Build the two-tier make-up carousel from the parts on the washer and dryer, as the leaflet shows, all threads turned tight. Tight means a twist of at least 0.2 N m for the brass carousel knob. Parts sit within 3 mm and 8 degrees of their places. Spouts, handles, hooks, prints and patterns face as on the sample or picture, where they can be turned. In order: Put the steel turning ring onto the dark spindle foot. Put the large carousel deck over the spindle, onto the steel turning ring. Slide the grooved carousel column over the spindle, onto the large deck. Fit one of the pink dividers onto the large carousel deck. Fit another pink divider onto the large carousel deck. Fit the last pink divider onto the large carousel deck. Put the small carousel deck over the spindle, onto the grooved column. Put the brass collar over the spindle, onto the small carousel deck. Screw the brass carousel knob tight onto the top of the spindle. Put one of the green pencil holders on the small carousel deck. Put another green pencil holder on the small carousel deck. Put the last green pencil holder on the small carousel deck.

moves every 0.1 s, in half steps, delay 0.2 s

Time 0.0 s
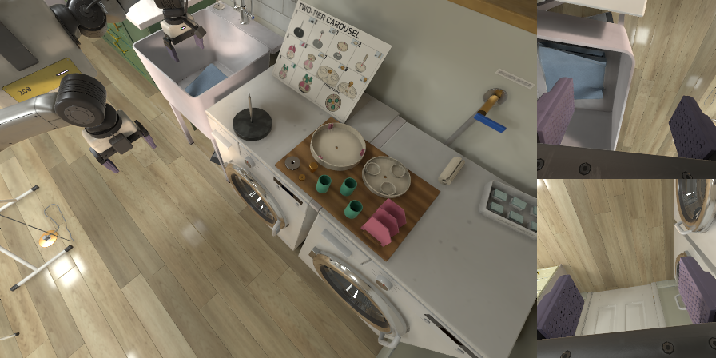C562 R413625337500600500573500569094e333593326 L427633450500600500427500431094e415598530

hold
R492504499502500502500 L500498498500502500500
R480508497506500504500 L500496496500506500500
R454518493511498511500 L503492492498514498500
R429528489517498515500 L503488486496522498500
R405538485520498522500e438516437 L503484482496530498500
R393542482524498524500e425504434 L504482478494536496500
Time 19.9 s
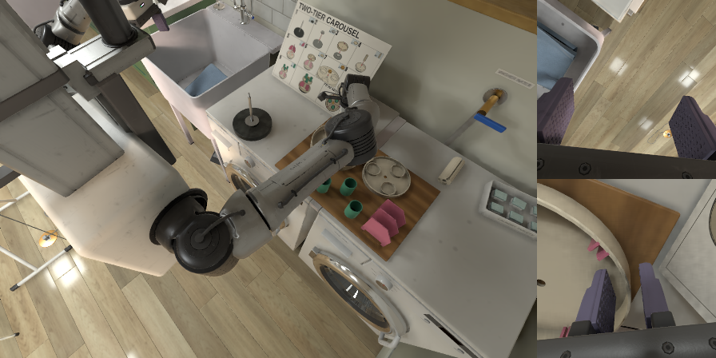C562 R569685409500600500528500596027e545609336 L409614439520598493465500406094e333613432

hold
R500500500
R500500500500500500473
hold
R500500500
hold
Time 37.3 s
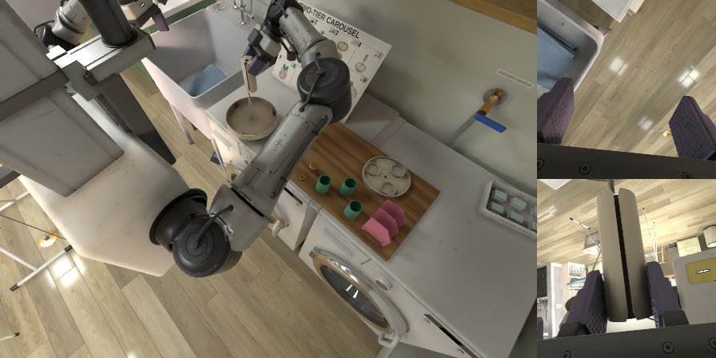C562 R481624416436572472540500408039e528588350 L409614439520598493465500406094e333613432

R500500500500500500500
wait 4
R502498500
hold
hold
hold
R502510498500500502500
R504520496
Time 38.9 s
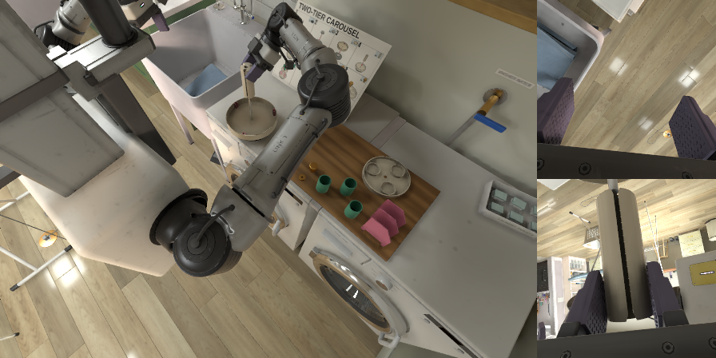C562 R481631416434570472540500408039e529591350 L409614439520598493465500406094e333613432

R500546500
R500566500
R502576500
R502584500
R502582500
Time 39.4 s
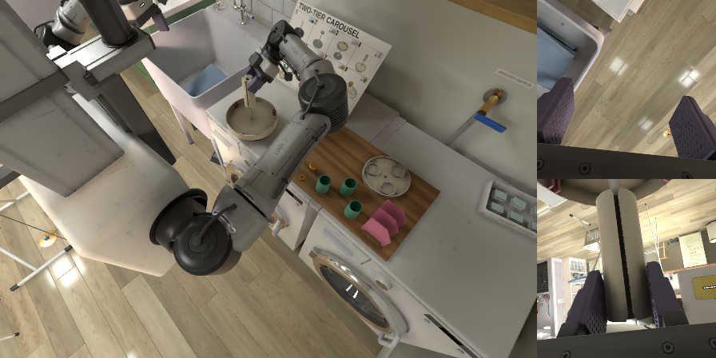C562 R481645416434570472540500408039e530599351 L409614439520598493465500406094e333613432

R502570500
R502552500
R502534500
R504522500
hold
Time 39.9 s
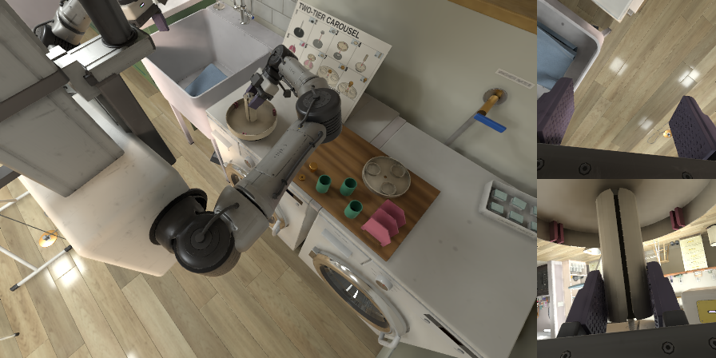C562 R480661416434570472540500408039e529608352 L409614439520598493465500406094e333613432

hold
R500500500
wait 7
R500500500500500500516
hold
hold
hold
hold
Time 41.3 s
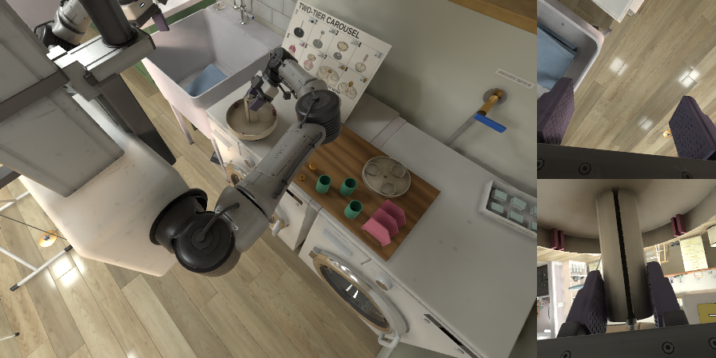C562 R480661416434570472540500408039e529609352 L409614439520598493465500406094e333613432

hold
hold
R500494500
R502482500
R502458500
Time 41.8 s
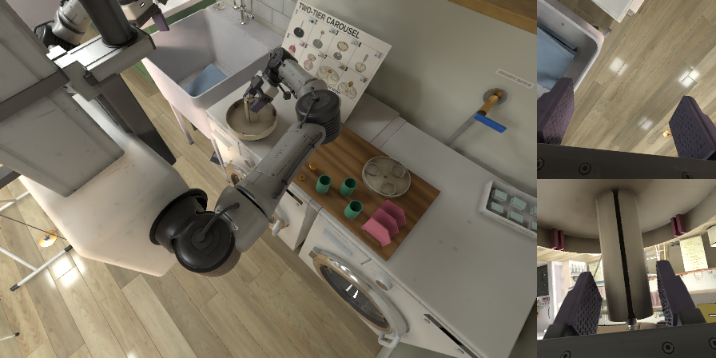C562 R480661416434570472540500408055e529609352 L409614439520598493465500406094e333613432

R502430500
R506410496502508496500
R513404489505520488500
R530416472505530482500
R546434451506532478500
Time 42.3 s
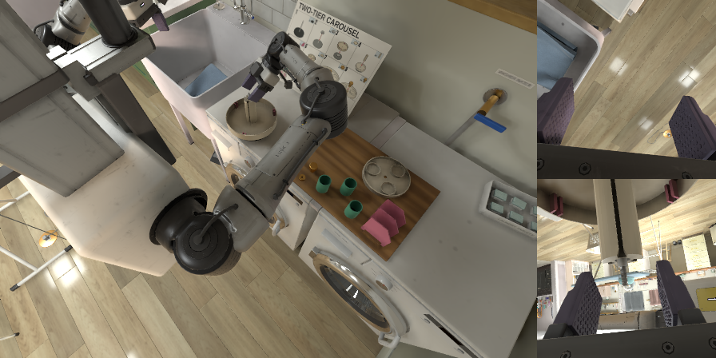C562 R482644415435573477534501406055e533597348 L409614439520598493465500406094e333613432

R561462432503530480500
R570482419503528482467
R574500415501524484500
R575510413501522486500e550466397
R574518415501522486500e542472399
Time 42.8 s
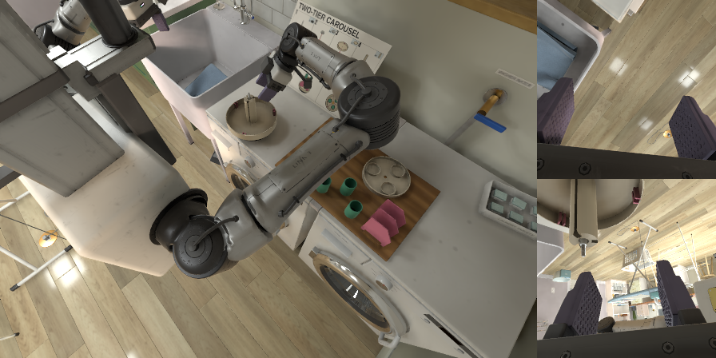C562 R497634398445584496509501400055e548580324 L409614439520598493465500406094e333613432

R574520415499522486500
R574520415499522486500
R575520413497522484500
R575520413497522484500
R574520415497522486500
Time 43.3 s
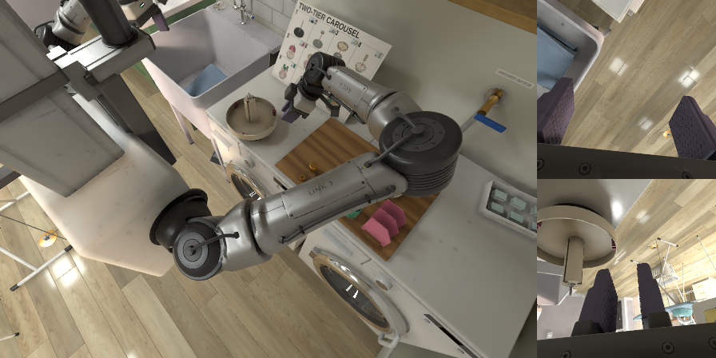C562 R516639376456590506489501401022e557575297 L409614439520598493465500406094e333613432

R574520415497524486500e520522393
R575520413495524486500e520542391
R575522413493522485500e516552393
R575522413493522485500e508556396
R575522413493522485500e499550400
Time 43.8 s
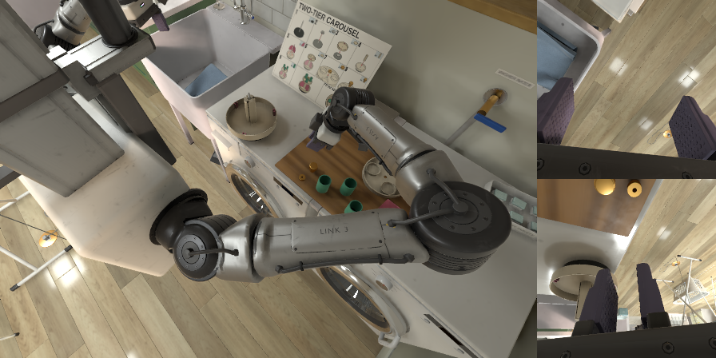C562 R535644354470595510468500405022e562582270 L409614439520598493465500406094e333613432

R575520411493522485500e493552401
R575520411493522485500e487552407
R575520411493524485500
R575520411493522487500
R575520411493518489500
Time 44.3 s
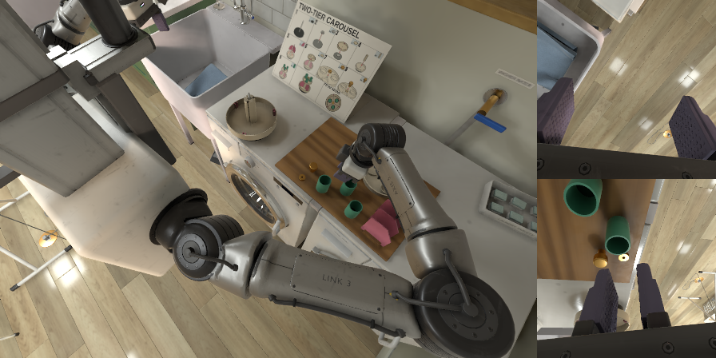C562 R554650331484598510450501414022e560596245 L409614439520598493465500406094e333614432

R575524413493516491500
R573526413491516491500
R568526421491520489500
R557528432489524487500
R540524453489522489500
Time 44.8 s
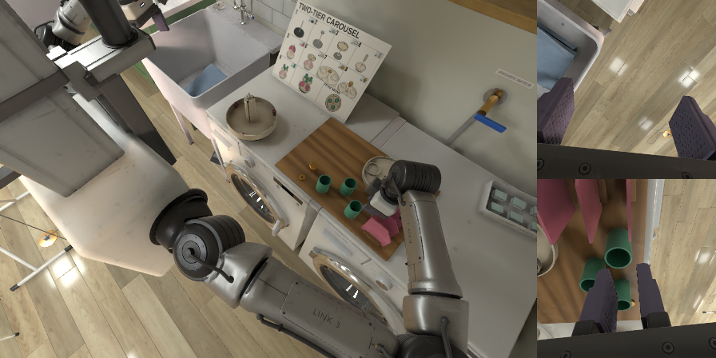C562 R572656309493600505436500423022e552606228 L409614439520598493465500406094e333613432

R520516477493514491500
R508508495496508494500
hold
hold
hold
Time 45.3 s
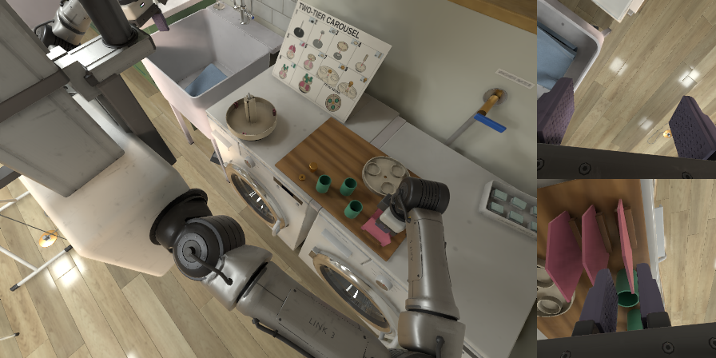C562 R578660302500600500427500431022e551609225 L409614439520598493465500406094e333613432

R498508502
R496518502500498500500
R496534500
R498542500
R498538500
R500524500
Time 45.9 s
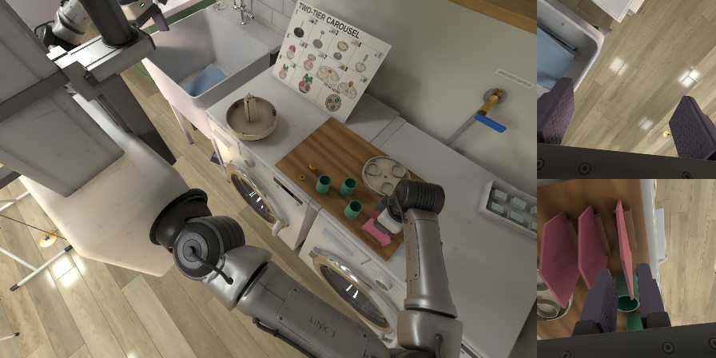C562 R577664302500600500428500431022e551609225 L409614439520598493465500406094e333614432

R500512500
hold
hold
R500500500500500502478
hold
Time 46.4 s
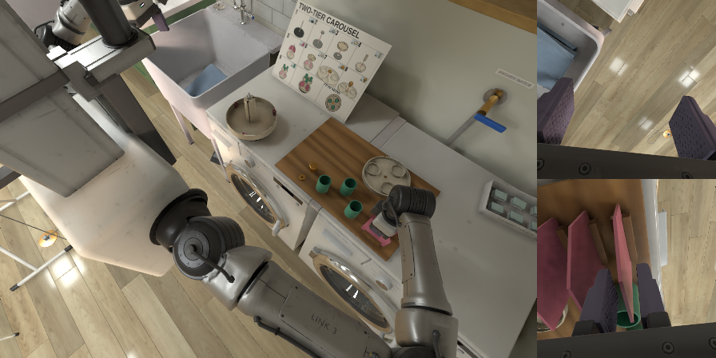C562 R577669302500600500428500431022e551609226 L409614439520598493465500406094e333614432

hold
hold
hold
hold
hold
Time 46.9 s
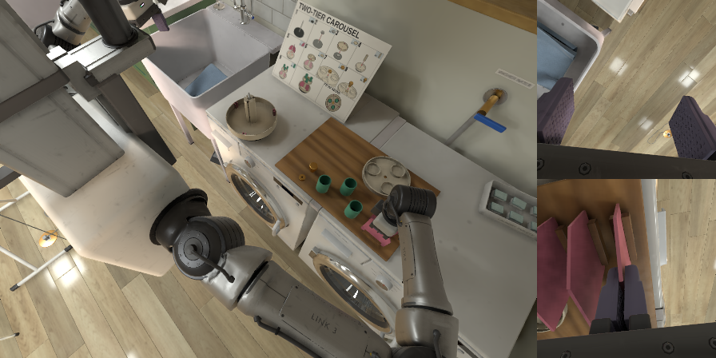C562 R577669302500600500428500431002e551609226 L409614439520598493465500406094e333614432

hold
R500486500
R500468500500498500500
R500446500500488500500
R500430500500476500500
R498418504500468500500
R495416508500462500500
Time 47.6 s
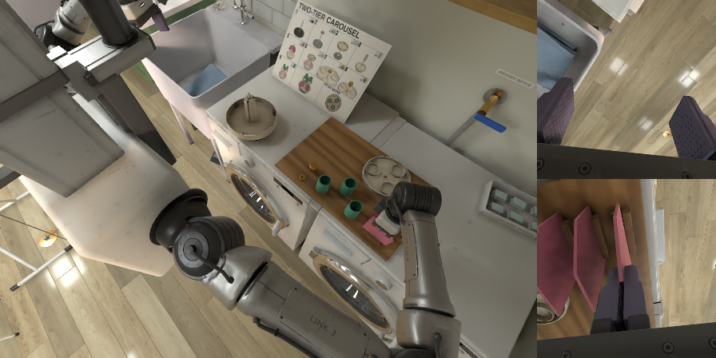C562 R577661302500600500432500427002e551609225 L409614439520598493465500406094e333613432

R489420513500458500500
R485426517500458500500
R480434523500460500500
R478440526498460500500
R474448532498460500500
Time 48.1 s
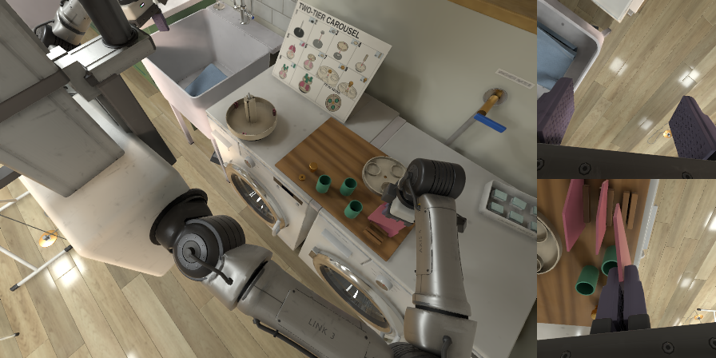C562 R574641305500600500461500408002e552605228 L409614439520598493465500406094e333613432

R469454538500460500500
R463460543500460500500
R458466549500458500500e515462539
R452474555500458502500
R450480558500460502500
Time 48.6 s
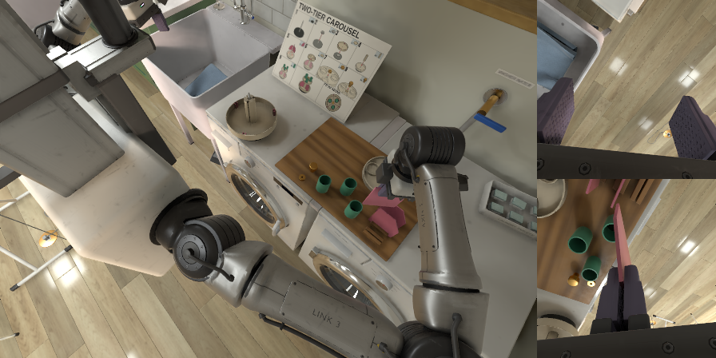C562 R566629315500600499496499400002e556597237 L409614439520598493465500406094e333613432

R445488564500460500500
R443492568502460500500
R439494572502458500500e513462569
R439494572500460502500e511460575
R439496572500460500500e508464581
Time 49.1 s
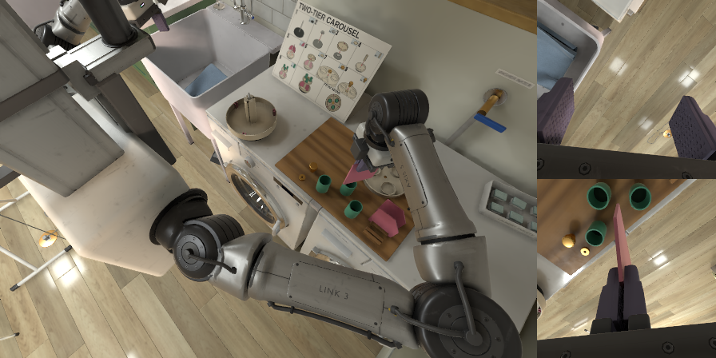C562 R553625331500600500532500405002e560588252 L409614439520598493465500406094e333613432

R439496572500460500500e504466585
R439496572500458500500
R441494572500460502500
R439496572502460502500
R439496572502460500500
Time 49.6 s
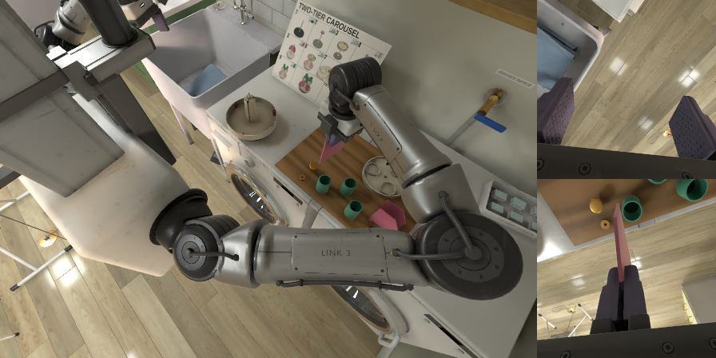C562 R537624349500600499564499423002e561580274 L409614439520598493465500406094e333613432

R439496570500458500500
R439496572500458500500e482480587
R439496572500460500500
R439494572500460500500
R441496570500460500500
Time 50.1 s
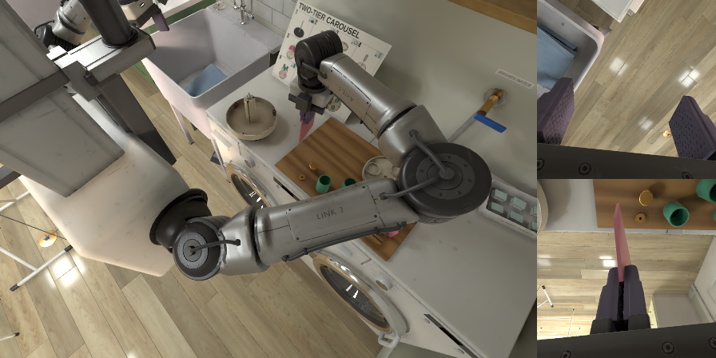C562 R521622368500600499587499451002e557575297 L409614439520598493465500406094e333613432

R441496572502460500500
R439496572502460500500
R436494574500460502500
R430494581500462502500e445496588
R425496587500464500500
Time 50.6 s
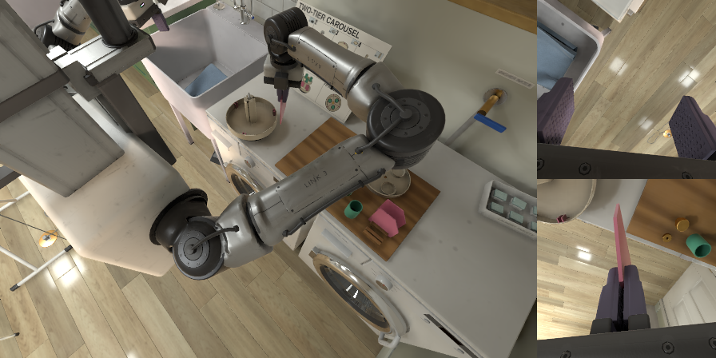C562 R506621386500600499599499485002e548575320 L409614439520598493465500406094e333613432

R425496587502462500500
R428496583502460500500
R436496576502460500500
R443496566500460500500
R454498555500460500500
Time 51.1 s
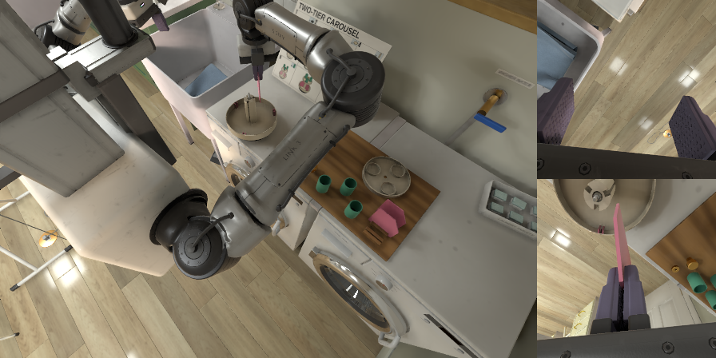C562 R487620408500600499598500519002e531576342 L409614439520598493465500406094e333614432

R463500545502460500500
R467508542502460500500
R467518540500460500500
R472536532500462500500
R482548521502466500500
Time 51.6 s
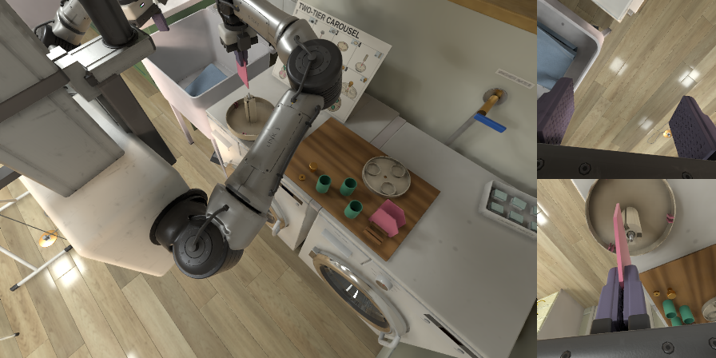C562 R476621421500600499585500552002e519580353 L409614439520598493465500406094e333614432

R493548510502476500500
R498534504500484500500
R498518502
hold
hold
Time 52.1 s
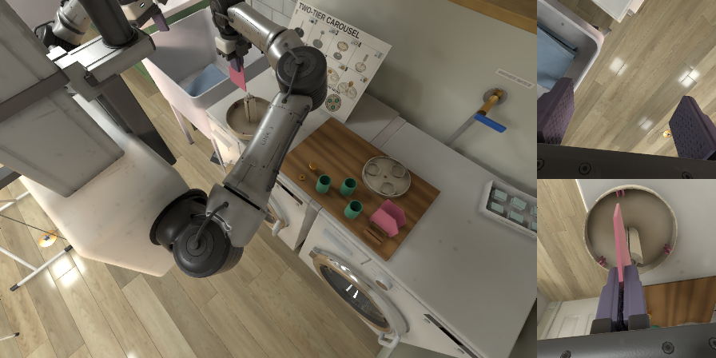C562 R473631425500600499571500571002e517586356 L409614439520598493465500406094e333614432

hold
R500508500
R500518500
R500526500
R500528500
R502532498
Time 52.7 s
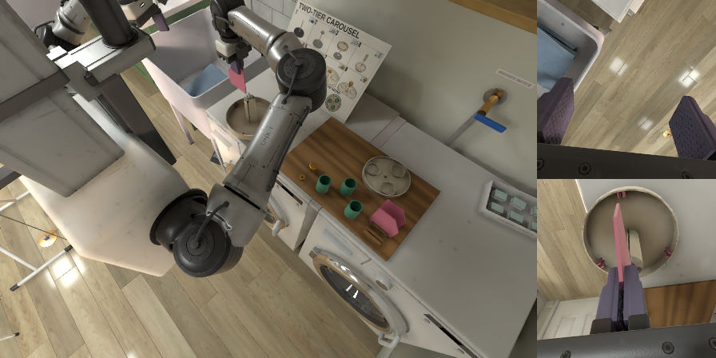C562 R473633425500600499571500571002e517588356 L409614439520598493465500406094e333614432

R502538498
R502552498
R502564500
R502564498
R500558498
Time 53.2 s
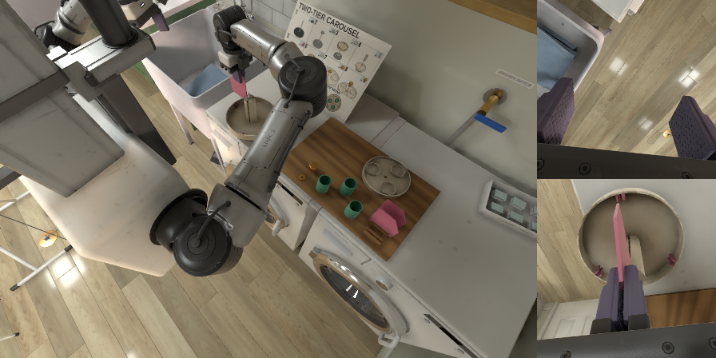C562 R473644424500600499571500570002e519594357 L409614439520598493465500406094e333614432

R500546498
R500538500
R500532500
R500534500
R500528500
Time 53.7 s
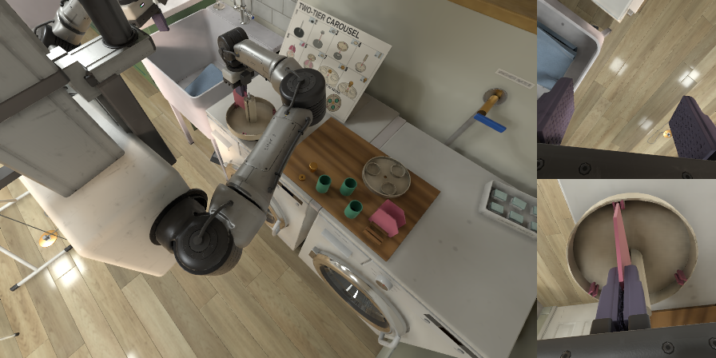C562 R473657424500600499571500570002e519601358 L409614439520598493465500406094e333614432

R500520500
hold
R500502500
R500502500
hold
